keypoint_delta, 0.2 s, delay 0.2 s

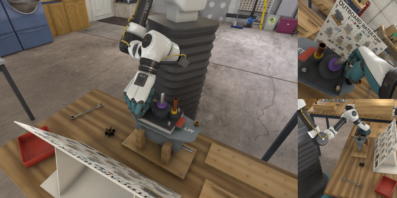R -15 370 401, 0 100 0, -48 0 -88, 2, tips 17 34 106, 18 58 107, 6 44 72, -10 40 64, -21 39 57. Base. Camera 562, 1 61 79, 100 -1 0

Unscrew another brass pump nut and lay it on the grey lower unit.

R499499499487501499511501503t501502499i501498499m500500500r500500500l500500500 B500500500
